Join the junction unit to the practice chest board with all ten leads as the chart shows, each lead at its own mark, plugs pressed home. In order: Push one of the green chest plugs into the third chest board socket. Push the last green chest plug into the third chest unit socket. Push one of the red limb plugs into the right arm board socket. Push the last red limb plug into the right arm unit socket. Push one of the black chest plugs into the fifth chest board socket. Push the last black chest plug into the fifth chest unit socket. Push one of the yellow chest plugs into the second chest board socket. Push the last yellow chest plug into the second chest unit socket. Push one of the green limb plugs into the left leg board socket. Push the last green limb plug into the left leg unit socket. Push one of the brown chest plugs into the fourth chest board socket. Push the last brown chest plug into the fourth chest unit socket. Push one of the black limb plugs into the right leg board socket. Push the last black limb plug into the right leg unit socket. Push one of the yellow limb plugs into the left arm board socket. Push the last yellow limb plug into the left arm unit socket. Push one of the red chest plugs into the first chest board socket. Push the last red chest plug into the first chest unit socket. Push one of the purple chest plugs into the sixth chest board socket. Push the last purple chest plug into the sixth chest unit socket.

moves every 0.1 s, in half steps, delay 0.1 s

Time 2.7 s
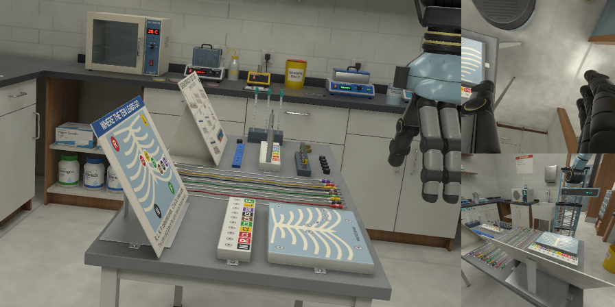C514 R577556459500600500513500401152t500408676i530590678m500590678r470590678e613391513

hold
R500496500
R500484500e500486500
R500468500e499468498
R500454500e500454500
R501446502e504450505
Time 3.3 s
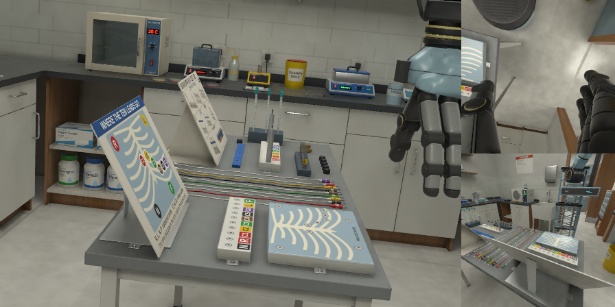C514 R577553459500600500513500401152t500408676i530590678m500590678r470590678e613388514

R500446500e505450506
R500450500e502454503
R500456500e500456500
R500458500e499456498
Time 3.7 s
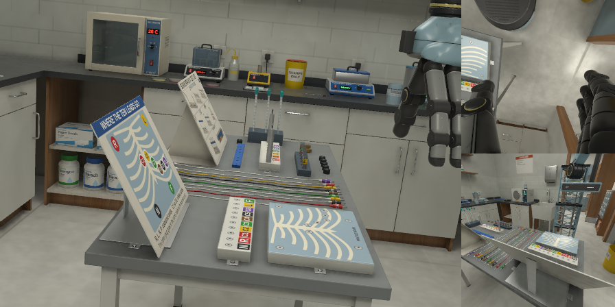C514 R577542459500600500513500401152t500408676i530590678m500590678r470590678e614378514

R501456502e499456498
R501456502e499456498
R500454500e500454500
R500456500e499456498
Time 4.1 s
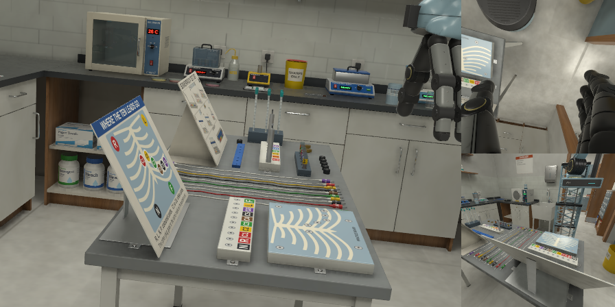C514 R577533459500600500513500401152t500408676i530590678m500590678r470590678e614369514

R500462500e496460495
R498478501e494472492
R498492501
hold
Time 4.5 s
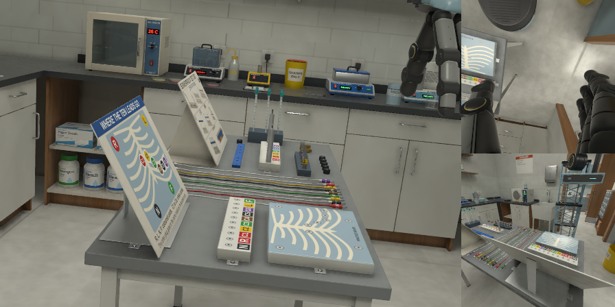C514 R577526459500600500513500401152t500408676i530590678m500590678r470590678e613361513

hold
hold
hold
hold
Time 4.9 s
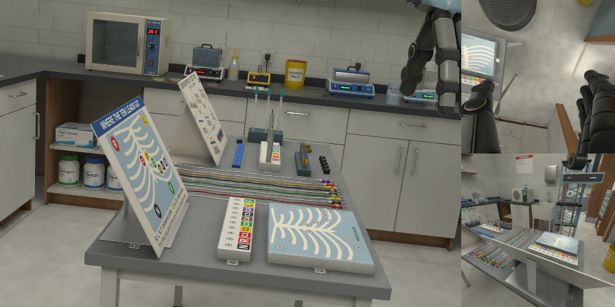C514 R577526459500600500513500401152t500408676i530590678m500590678r470590678e613361513

Ri500505498r500505498
Ri500516492r500516492
Ri500522488r500522488
Ri500523486r500523486
Ri500516489r500516489
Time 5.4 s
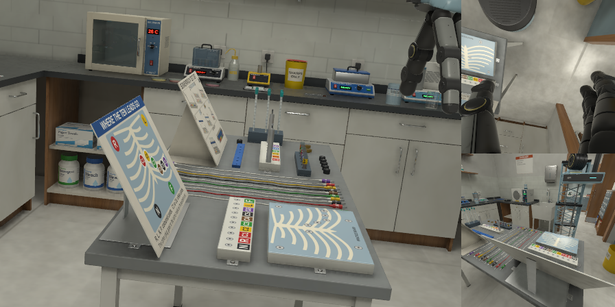C514 R577526459500600500513500401152t500408676i530604672m500590678r470604672e613361513

Ri500513490r500513490
hold
hold
R501502509500506500500t500501500i500502498m500499500r500502498
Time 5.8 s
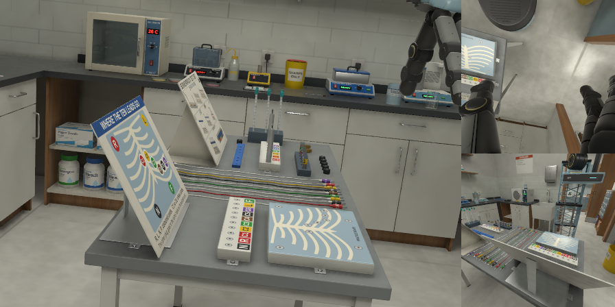C514 R577526459500600500513500401152t500407676i530623659m500590678r470623659e613361513

R500506520500514500500t500505500m500495500
R501514539500530500500t500508500m500492500
R501524559500542500500t500510500m500490500
R502532580500558500500t500510499m500490499
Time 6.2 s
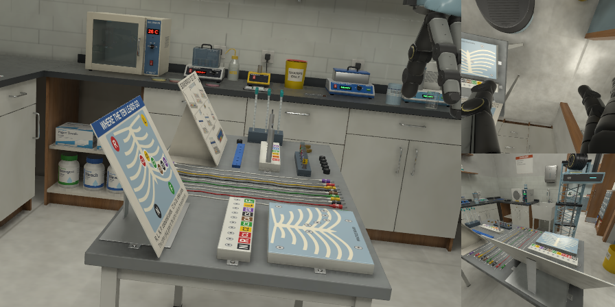C514 R577527463500600500503500400149t500412676i530624657m500585679r470624657e614360514

R502540600500570500500t500509499m500490499
R502546618500580500500t500507500m500490500
R503550629500584500500t500506500m500490500
R504550631500582500500t500507500m500489500
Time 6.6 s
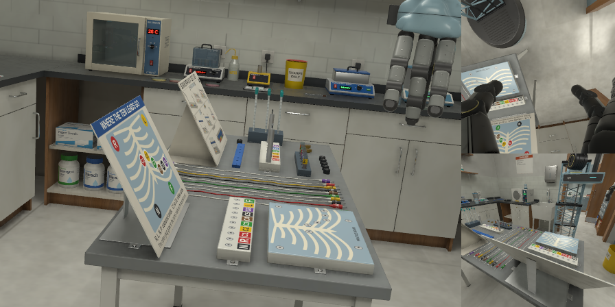C514 R578535481500600500457500409125t500423676i530624657m500572678r470624657e612360515

R504552631500580500500t500507500m500489500
R504552631500576500500t500508500m500489500
R504550631500572500500t500508499m500489500
R505546622502566499500t500508500m500488500
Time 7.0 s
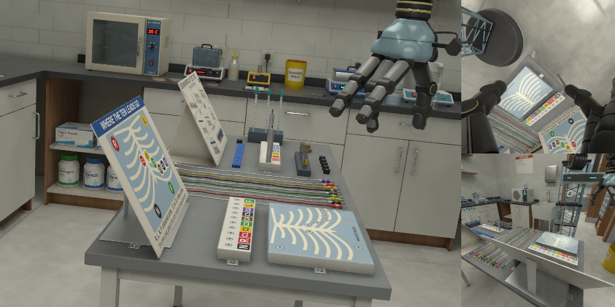C514 R578546508500600500415500447105t500431676i530624657m500559678r470624657e603364521

R505544612502560499500t500509500m500488496
R504542604500556500500t500509500m500488491
R503540602500554500500t500510500m500489486
R504538604500554500500t500509500m500490486
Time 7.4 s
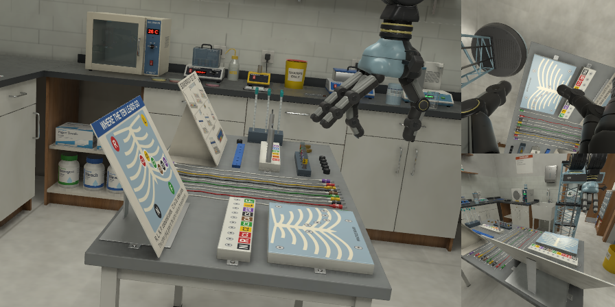C514 R580555531501600500401500489079t500440676i530624657m500543674r470624657e590370536

R507542609500556500500t500509499m500491491e446540592
R508546613501562502500t500510494m500490496e448544595
R511550623500570500500t500511489m500494499e451552605
R516552634500574500500t500511485m500495500e456556616
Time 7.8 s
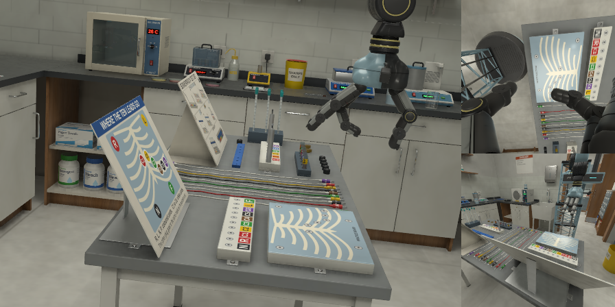C514 R581563552500600500404500527056t500451675i530624657m500530660r470624657e579378554

R519550632500574500500t500510487m500495500e466554616
R523552630500576500500t500510492e473556616
R524552628503574500500t500508497e481558613
R526552630503572500500t500506500e490556611
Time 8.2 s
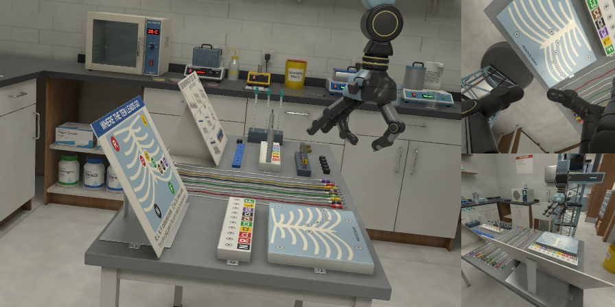C514 R585573578500600499431501572035t500466658i530624657m500524660r470624657e572389579

R525550630501568502500t500505500e497554608
R527550629500564500500t500502500e505554605
R524548624500558500500t500503499i500498502m500496498r500498502e517550609
R522544615502552499500t500501500i500501500m500499500r500501500e531544611
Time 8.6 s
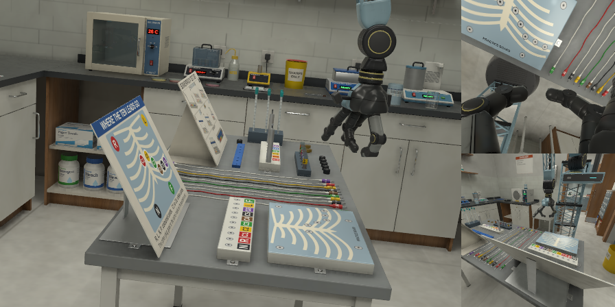C514 R590584604500600499472501596028t500472658i530624657m500523660r470624657e571400602

R519536597501540502500m500499500e539534605
R517528577501530502500t500504499i500496503m500495498r500496503e540526585
R513522555501520502500t500502500i500499500m500501500r500499500e528520559
R508514534502512499500t500502500i500503497r500503497e516514533
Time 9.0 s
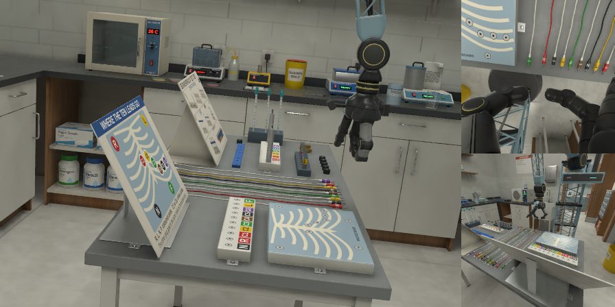C514 R594592624500600499502501600024t500473658i530623659m500520659r470623659e579407624

R503506518502506499500i500503497r500503497e508506514
Rm500502501e501502502
Ri500503497r500503497
Ri500503497r500503497
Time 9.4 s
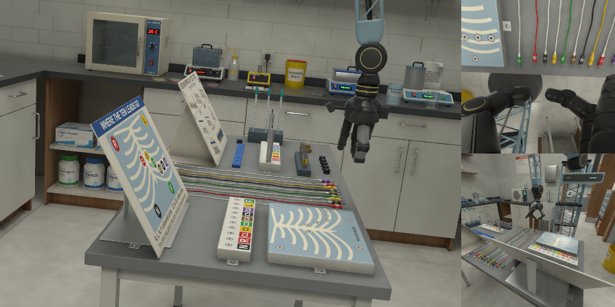C514 R595594629501600500508500600024t500475658i530618662m500522660r470618662e582409629

Ri500503497r500503497
R499502498501498502500
R498506494501492502500
R495514489503482500500i500506495r500506495
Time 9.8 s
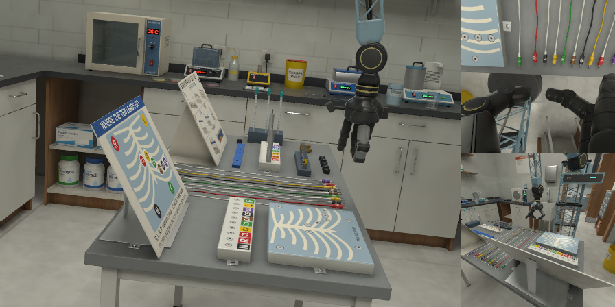C514 R595594629500600500508500600024t500475658i530616665m500522660r470616665e581409628

R490528480504466499500r500506495
R485542469507450500500
R479558458510434503500i500505496r500505496e414576409
R476572453511424505500i500505496r500505496e418592411
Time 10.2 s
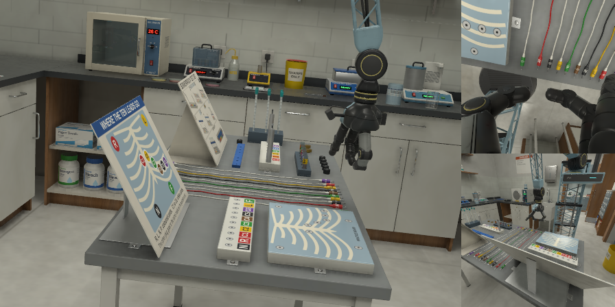C514 R593599625500600502486497599024t500475658i530618663m500522660r470618663e572416620

R479584454512422506500i500505496r500505496e422608411
R481590457511428505500i500504496r500504496e429618403
R488582469508452504500e448606422
R491570484505476504500i500503497r500503497
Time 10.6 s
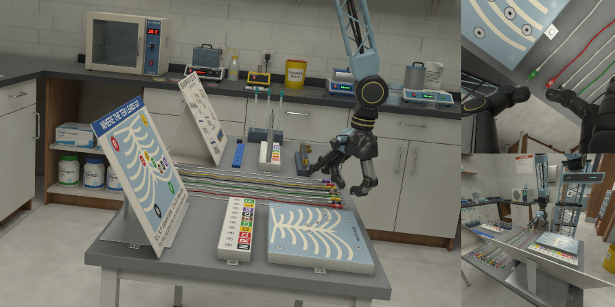C514 R589615617494600507438490578024t500475658i530623659m500522660r470622659e557436603

R499548498502492503500r500505496
R501534502
R500522500i500504496r500503497
R499516498
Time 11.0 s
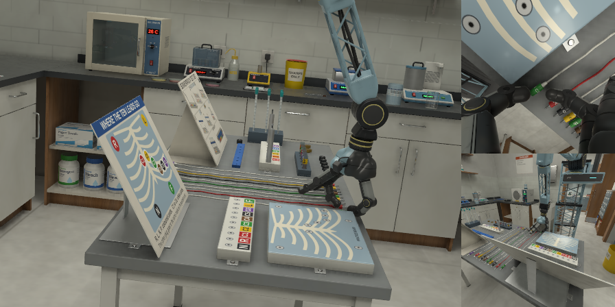C514 R588626615492599509430488570024t500475658i530622659m500522660r470624657e553449597

hold
Ri500503498
hold
Rt500499502
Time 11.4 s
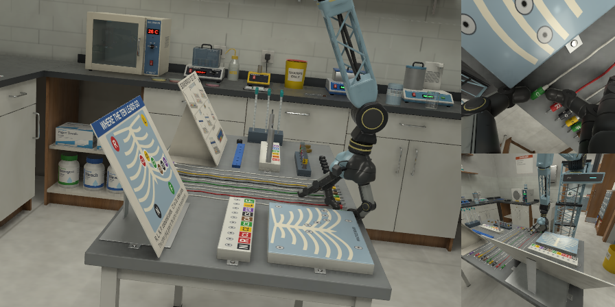C514 R588628615492599509430488570023t500476657i530623659m500522660r470625656e553451597

hold
R501502502t500503501m500496500
R501504504t500504501m500495500
R500504507m500495500
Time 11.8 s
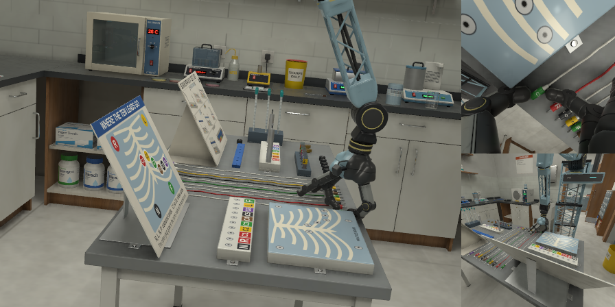C514 R588628615492599509430488570022t500476657i530624657m500522660r470625656e553451597

Rt500503501m500495500
Rt500502501m500495500
Rt500502501m500495500
Rt500503501m500501500
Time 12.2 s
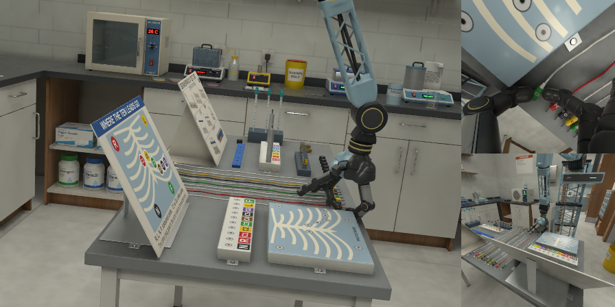C514 R588628615492599509430488571012t500480657i530625657m500516660r470625656e553451598

Rt500502499i500499501m500494497r500498502
Rt500507496i500494505m500485491r500493506
Rt500512492i500493506m500476484r500493506
Rt500513492i500492506m500479486r500492506
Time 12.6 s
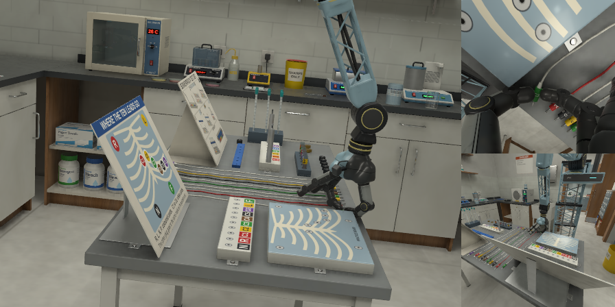C514 R588628616492599509430488571005t500483656i530623658m500511658r470623658e553451598

Rt500515492i500492506m500477486r500492506
R500496500t500515492i500492506r500492506
R500492500t500516491i500492505m500476485r500492505
R500484500i500492505r500492505
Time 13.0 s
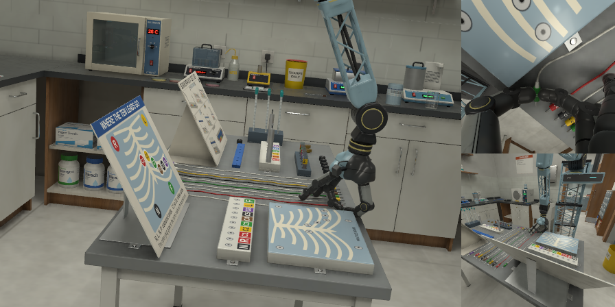C514 R588628616491599509430488571003t500484657i530613666m500510659r470613666e553451598

R502476499i500492505r500492505
R502464499i500492505m500476483r500492505
R500450500i500492505r500492505
R501448502i500493504r500494503
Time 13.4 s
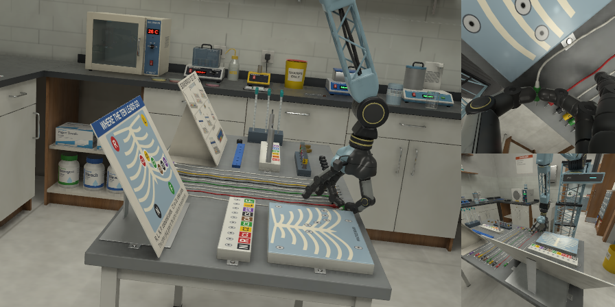C514 R588623615491599509430488571002t500484657i530604672m500510659r470603672e553447598

R498454501
R500472500
Rr500498501
hold
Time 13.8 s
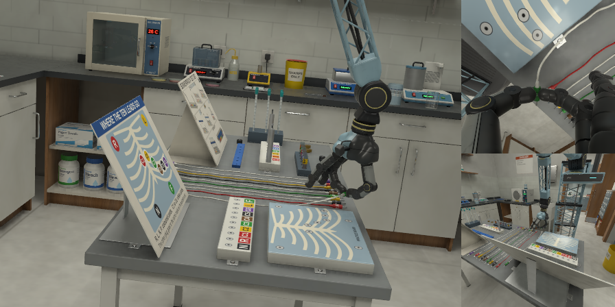C514 R588614616491599509430488571002t500484657i530597676m500510659r470597675e555437598

R500500500
hold
R500500500
R500510500
R502522499
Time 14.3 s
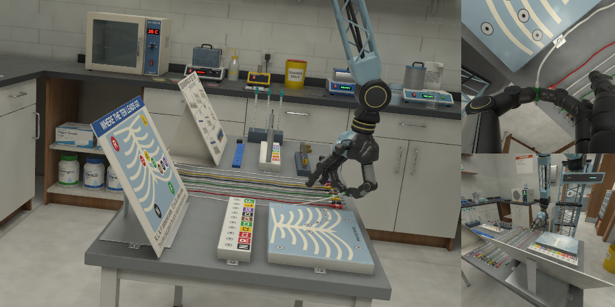C514 R588614616491599509430488571002t500484657i530597676m500510659r470596676e555437598

R502540499e490544497
R500550500e488554494
R500546500
R500534500
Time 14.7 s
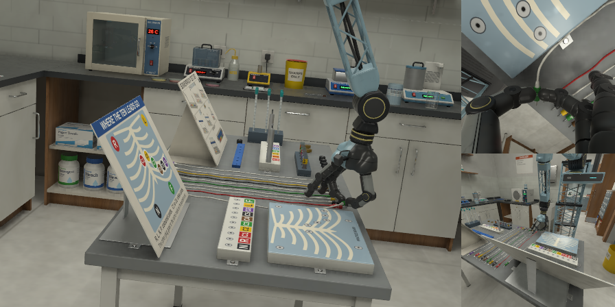C514 R588622616492599509430488571002t500484657i530597676m500510659r470596676e554444598

R502522499
R500516500
R500508500
Rt500517490m500474482r500499500
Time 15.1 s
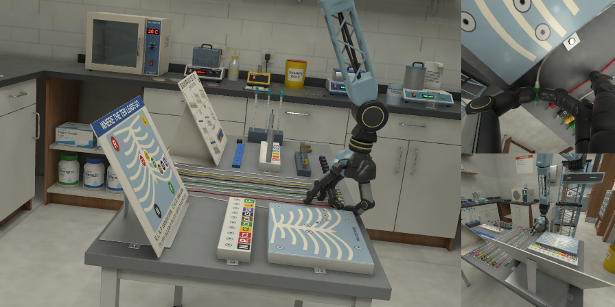C514 R588627616491599509430488571002t500484657i530597676m500510659r470596676e553450598

hold
hold
Rm500473481
Rt500514491i500503498m500477484r500503498
Rt500504497i500514492m500491493r500515492
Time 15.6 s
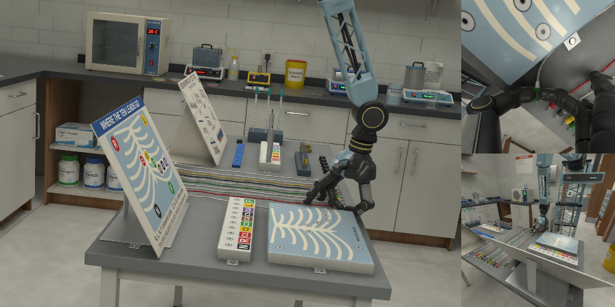C514 R588627616491599509430488571002t500485658i530597676m500510660r470595676e553451598

Rt500493501i500521487m500507499r500517490
Rt500490502i500517489m500512500r500522486
Rt500489502i500514490m500514501r500518487
Rt500494500i500510492m500509501
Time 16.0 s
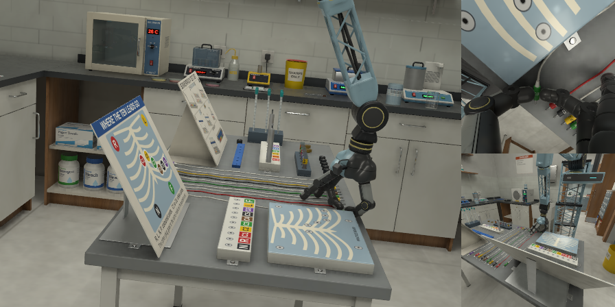C514 R588627616491599509430488571011t500481658i530615665m500515659r470612666e553451598

Rt500498499m500503500
hold
R500498500
R500494500
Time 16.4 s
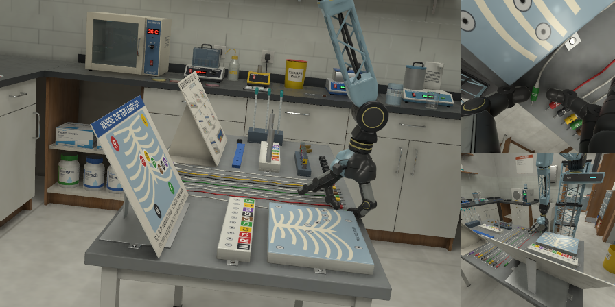C514 R588627616491599509430488571025t500475658i530624657m500523660r470624657e553451598

R500482500
R500468500
R500458500
R500456500
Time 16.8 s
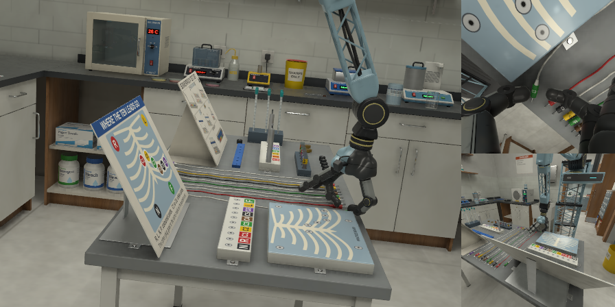C514 R588624615491599509430488571025t500475658i530625657m500523660r470624657e553447598

R500466500
hold
hold
hold
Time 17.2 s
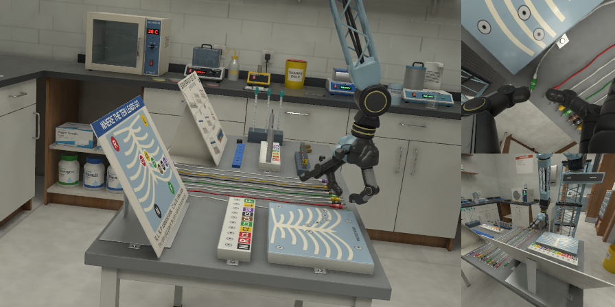C514 R588617616491599509430488571025t500475658i530625657m500523660r470624657e554440598

hold
R500506497500496500500
R498516494500492500500
R497532492500492500500
R496540495500494500500
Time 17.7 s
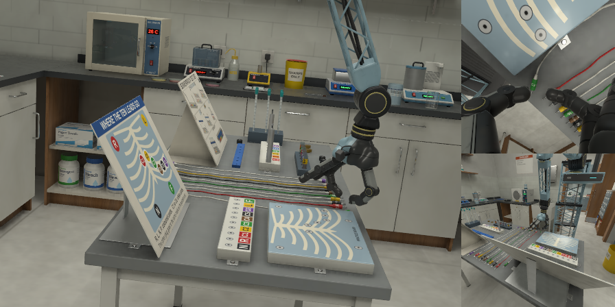C514 R588618615491599509428488569025t500475658i530625657m500523660r470624657e554442597

R500538497
R500528500500498500500
R500520500
R500514500
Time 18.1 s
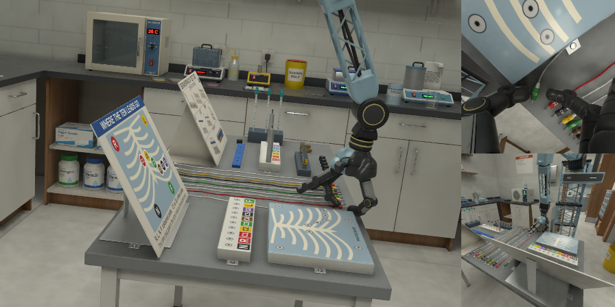C514 R588626614491599508426488567025t500475658i530625657m500523660r470624657e553449597

R502508499
hold
hold
Rt500504500m500497500
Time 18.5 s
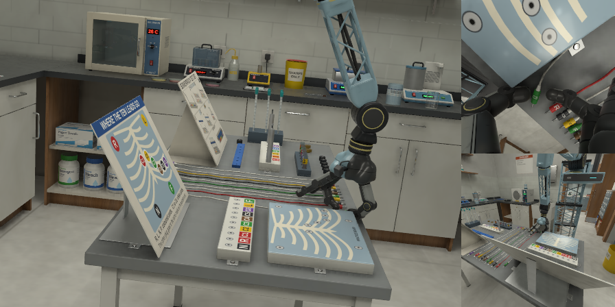C514 R588627614491599508426488567024t500476657i530625657m500523660r470624657e552451597

Rt500506500m500495500
hold
Rm500495500
Rt500502500m500495500
Rt500502500m500495500
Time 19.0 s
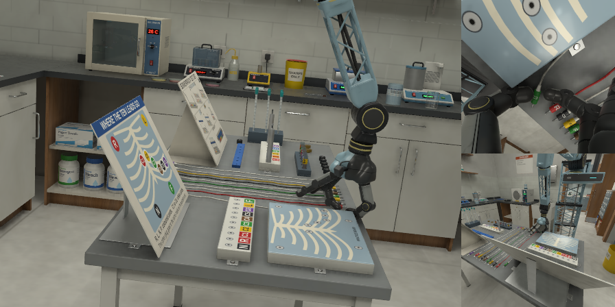C514 R588628614491599508426488567014t500481657i530625657m500518660r470624657e552451596

Rt500503500m500495500
Rt500503500m500495500
Rt500504500m500495500
Rt500502499i500499500m500496498r500499501
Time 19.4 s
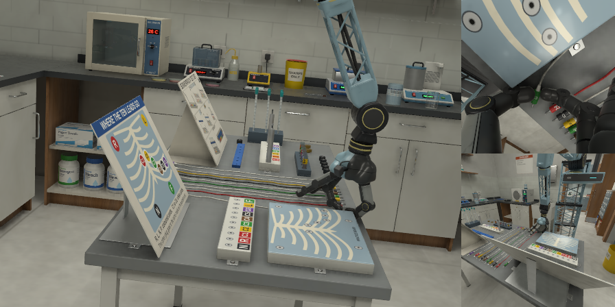C514 R588628614491599508426488567007t500483658i530625657m500513660r470624657e552451596

R500498500i500498502m500496497r500497503
R500494500t500503498i500496503m500494497r500495504e497496490
R500486500i500495504r500497503e497486490
R500478500t500503498e501480494
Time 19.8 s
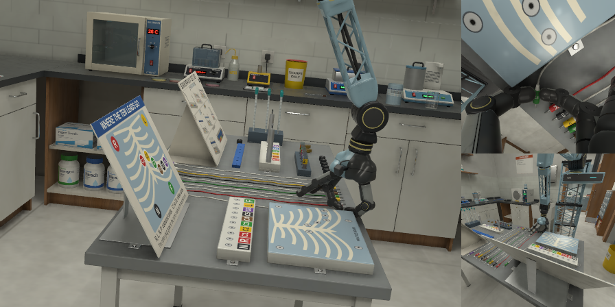C514 R588627614491599508426488567004t500484658i530623659m500511659r470622660e552451596

R500464500t500504498i500496503m500494497r500497502e504464499
R500452500t500505498i500496503m500493497r500498502e506448498
R500446500t500505497i500496503m500492496r500498502e510442503
R500454500t500506497i500496503m500491495r500496503
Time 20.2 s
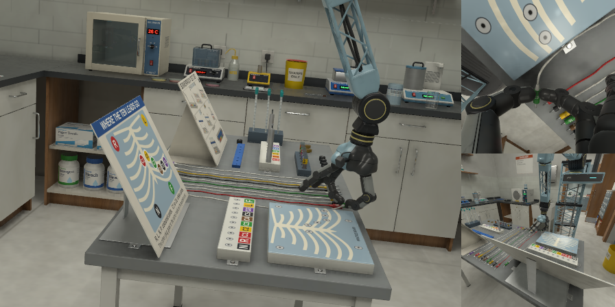C514 R588620614491599508426488567004t500484658i530617663m500511660r470618663e553444595

R501470502m500490495r500499501
R498486501
Rt500507496i500497502m500489494r500503497
Rt500508496m500488493r500501499
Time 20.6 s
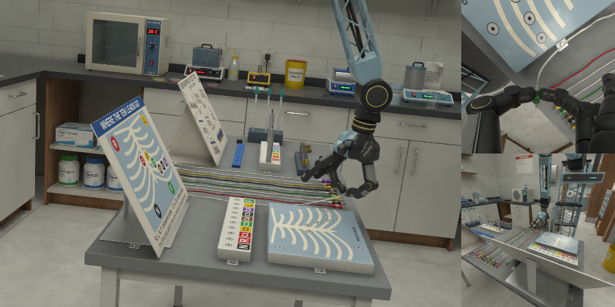C514 R588614615491599508426488567004t500484658i530613666m500511660r470616665e554437595

hold
R500498500t500509495i500498502m500486492r500496503
R501490504498500501500
R501478509497500502500t500510494i500497502m500485491r500496503
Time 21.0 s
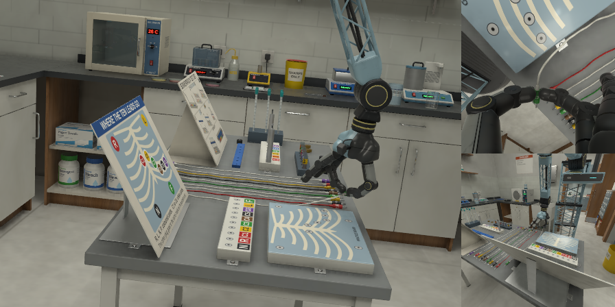C514 R588613614491599508426488567003t500484658i530611667m500511660r470616664e554437596

R503462518493498508500i500498501m500484490r500497502
R504446522490498510500e542440568
R505424531485498513500t500511493i500498501m500483489r500497501e554422570
R506406535482496516500t500512493i500497502m500482489r500497502e560408562
